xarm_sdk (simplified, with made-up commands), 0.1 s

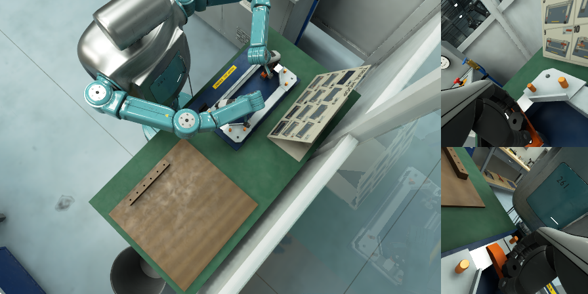R 408 43 76, -2 1 -100, -97 -25 1, 36, tips 15 21 124, 21 72 125, 4 71 126. L 455 352 77, 1 -1 -100, -22 -98 0, 36, tips 15 -21 124, 21 -71 126, 4 -72 126. Base. Camera 618 -323 1201, -12 19 -97, 83 56 0
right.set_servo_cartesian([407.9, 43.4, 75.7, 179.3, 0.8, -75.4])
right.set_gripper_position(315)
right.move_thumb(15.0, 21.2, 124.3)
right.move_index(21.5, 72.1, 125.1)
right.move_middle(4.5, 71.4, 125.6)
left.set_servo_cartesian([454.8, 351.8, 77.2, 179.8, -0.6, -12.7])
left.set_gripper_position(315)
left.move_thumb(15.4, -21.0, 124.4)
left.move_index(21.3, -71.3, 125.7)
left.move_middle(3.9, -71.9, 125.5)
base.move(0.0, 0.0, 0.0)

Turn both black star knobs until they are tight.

right.set_servo_cartesian([409.1, 42.9, 75.4, 179.9, 0.0, -67.7])
right.set_gripper_position(243)
right.move_thumb(15.5, 29.7, 122.3)
right.move_index(21.0, 67.4, 124.1)
right.move_middle(4.4, 69.0, 124.2)
left.set_servo_cartesian([454.5, 352.2, 77.6, 179.9, 0.0, -4.9])
left.set_gripper_position(230)
left.move_thumb(15.9, -30.7, 121.8)
left.move_index(20.8, -64.2, 123.7)
left.move_middle(3.9, -68.3, 124.0)
